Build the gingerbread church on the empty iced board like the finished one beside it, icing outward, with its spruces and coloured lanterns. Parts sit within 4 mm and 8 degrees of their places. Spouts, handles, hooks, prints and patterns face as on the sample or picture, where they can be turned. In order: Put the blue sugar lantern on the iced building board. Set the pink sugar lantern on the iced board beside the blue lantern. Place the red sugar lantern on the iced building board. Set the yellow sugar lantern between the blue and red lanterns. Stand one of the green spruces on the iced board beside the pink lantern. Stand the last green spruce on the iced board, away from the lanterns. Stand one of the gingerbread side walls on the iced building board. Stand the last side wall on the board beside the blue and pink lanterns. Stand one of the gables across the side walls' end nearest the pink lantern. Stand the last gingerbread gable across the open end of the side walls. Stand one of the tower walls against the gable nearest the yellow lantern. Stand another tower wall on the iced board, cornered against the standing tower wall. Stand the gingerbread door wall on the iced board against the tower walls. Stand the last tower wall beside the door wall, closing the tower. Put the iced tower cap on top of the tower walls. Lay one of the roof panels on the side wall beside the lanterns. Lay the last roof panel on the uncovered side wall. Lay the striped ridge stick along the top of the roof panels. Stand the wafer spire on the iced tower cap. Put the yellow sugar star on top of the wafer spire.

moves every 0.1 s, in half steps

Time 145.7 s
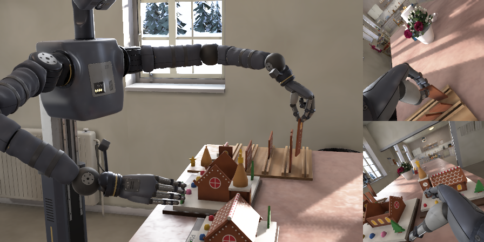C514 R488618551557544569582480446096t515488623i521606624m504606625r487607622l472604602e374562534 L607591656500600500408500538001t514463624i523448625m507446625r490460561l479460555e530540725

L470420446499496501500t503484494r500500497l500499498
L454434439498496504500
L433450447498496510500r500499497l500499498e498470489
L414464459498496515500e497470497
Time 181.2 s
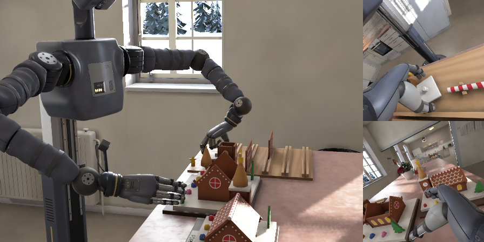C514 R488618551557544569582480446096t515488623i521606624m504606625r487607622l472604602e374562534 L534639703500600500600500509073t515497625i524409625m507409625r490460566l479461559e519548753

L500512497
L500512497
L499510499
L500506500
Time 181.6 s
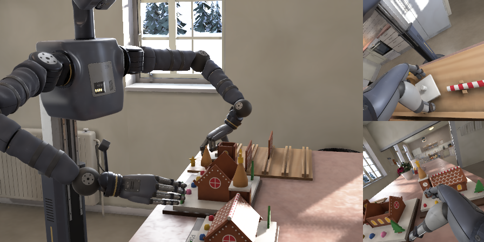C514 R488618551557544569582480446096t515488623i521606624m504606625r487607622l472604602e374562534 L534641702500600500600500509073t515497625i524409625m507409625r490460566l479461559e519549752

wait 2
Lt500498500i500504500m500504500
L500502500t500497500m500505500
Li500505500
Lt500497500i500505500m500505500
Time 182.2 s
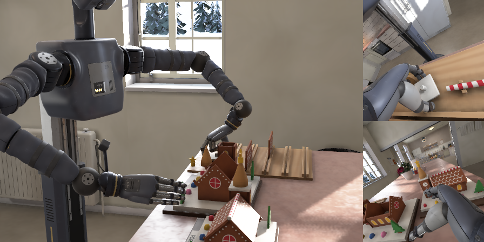C514 R488618551557544569582480446096t515488623i521606624m504606625r487607622l472604602e374562534 L534641702500600500600500509067t515495625i524413625m507414625r490460566l479461559e519550751

Lt500497500i500505500m500505500
Lt500497500i500505500m500505500
Lt500497500i500505500m500505500
Lt500501500i501500500m499500500
Lt500495500i500502500m500502500r500500499
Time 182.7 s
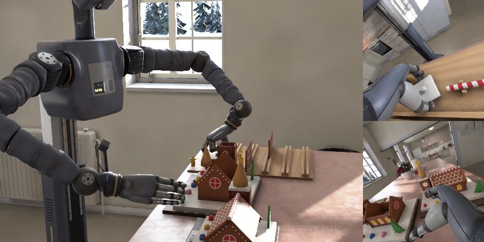C514 R488618551557544569582480446096t515488623i521606624m504606625r487607622l472604602e374562534 L534641702500600500600500509060t515494625i524419626m507419625r490460566l479461559e519550751

Lt500489499i500504499m500504499r500500497l500499498
L500496500t500484499i499506499m500506498l501500497e501492499
L500482500t500486499r500500497
L499464499t501485499i499509500m500509499r500500497l501499498
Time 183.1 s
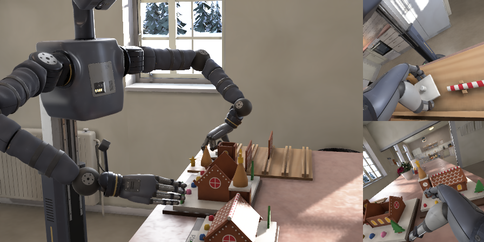C514 R488618551557544569582480446096t515488623i521606624m504606625r487607622l472604602e374562534 L534639702500600500600500509058t515492624i524419625m506418625r490460563l479461557e519548752

L499440496r500500497l501500498
L500420492r500500497l500500498
Re500500500 L501412475501504499500r500500497l500500498e498470504
L501414453501508499500e511468482
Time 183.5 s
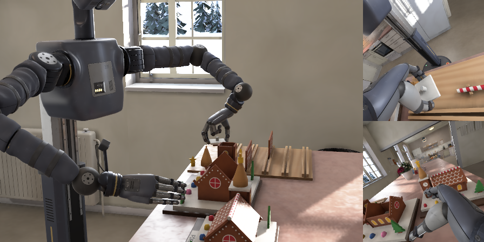C514 R488618551557544569582480446096t515488623i521606624m504606625r487607622l472604602e374562534 L534622698501600500600499507058t515492624i524419626m507419625r491460559l479460554e518543755

L504422429500512497500r500499497l500499498
L506432411502514496500
L505442401502514496500
L506448395500514497500r499499499l500499499
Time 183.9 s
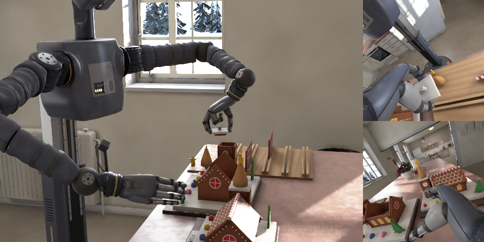C514 R488618551557544569582480446096t515488623i521606624m504606625r487607622l472604602e374562534 L535607679504600500600496496058t515492624i524419626m507419625r491459557l479460552e524538743

L506454393500514500500e534476400
L507462391499514501500e528480394
L509470390499514501500r500498499l500499499e521488389
L507476389500514503500e513494383
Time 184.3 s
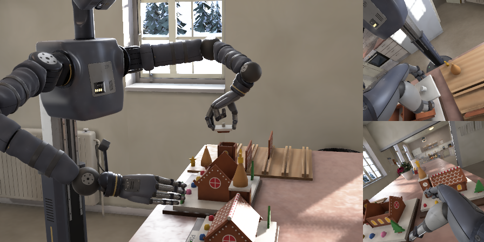C514 R488618551557544569582480446096t515488623i521606624m504606625r487607622l472604602e374562534 L537599655503600500599497486057t515492624i524419626m507419625r490458556l478458551e530534720

L507484391500516503500e505502380
L507492400500516503500e498512384
L506502422500514503500e492512402
L504512448499512501500
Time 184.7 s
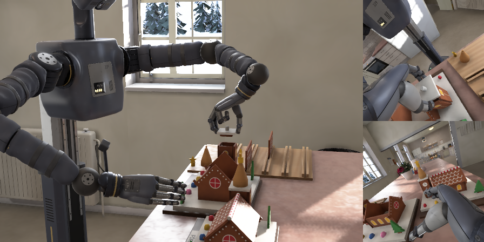C514 R488618550557544569582480446096t515488623i521606624m504606625r487607622l472604602e374562534 L538598635500600500597500475057t515492624i524419626m507419625r490457556l478458551e530535695

L504522475
L502524493
L500516503500500500500
L500506503
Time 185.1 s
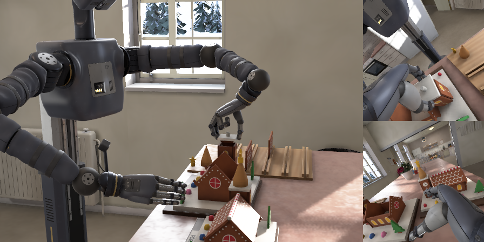C514 R488618551557544569582480446096t515488623i521606624m504606625r487607622l472604602e374562534 L539602633500600500596500473057t515492624i524419626m507419625r490457556l478458551e529538691

L500500500
hold
L500500500
L499506501501500501500
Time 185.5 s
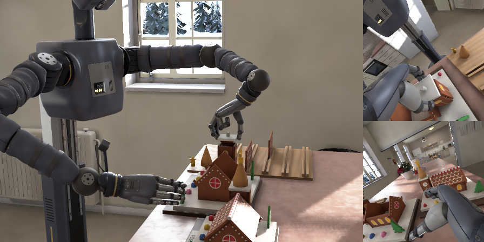C514 R488618551557544569582480446096t515488623i521606624m504606625r487607622l472604602e374562534 L539603633500600500596500473057t515492624i524419626m507419625r490457556l478458551e529539690

L496512501501502504500
L497514500
L500512500
L500510500
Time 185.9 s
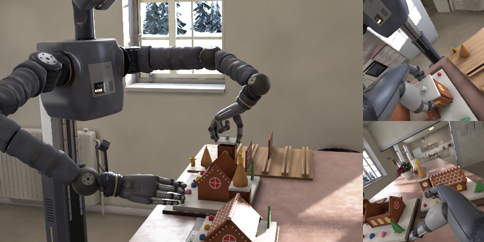C514 R488618551557544569582480446096t515488623i521606624m504606625r487607622l472604602e374562534 L538605633498600501596502472057t515492624i524419626m507419625r490457556l478458551e529541689

L499508501
L499508501
L501506501
L500504500
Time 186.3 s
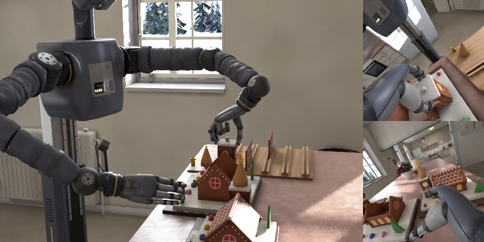C514 R488618551557544569582480446096t515488623i521606624m504606625r487607622l472604602e374562534 L538607633498600501596502472057t515492624i524419626m507419625r490457556l478458551e529542689

hold
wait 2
L501498501t500492500i500504500m500504499
Lt499500500i500501500m500501500
L500498500t500502500i500498500m500498500
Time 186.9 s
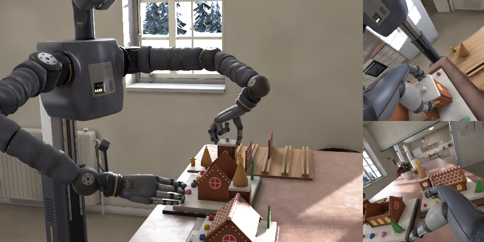C514 R488618551557544569582480446096t515488623i521606624m504606625r487607622l472604602e374562534 L538607633498600501596502472059t515493624i524419626m507419625r490457556l478458551e529542689

Lt500502500i500497500m500497500
Lt500503500i500496500m500496500
Lt500505500i500492500m500492500r500501502l500501501
Lt500503500r500503503l500500503
